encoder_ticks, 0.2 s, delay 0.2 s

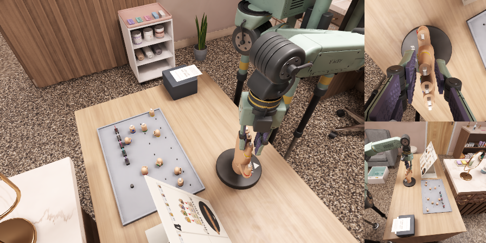R joints -106 105 72 105 70 103 121, 512 354 181, 0 0 -100, 83 -57 0, 25. Torso joints 611. Base. Camera 815 594 658, -30 -61 -74, -88 47 -3
842,3243,2864,3237,2847,3223,3427,25,611,0,0,2048

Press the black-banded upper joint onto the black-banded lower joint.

874,3280,2836,3187,2815,3255,3424,25,611,0,0,2048
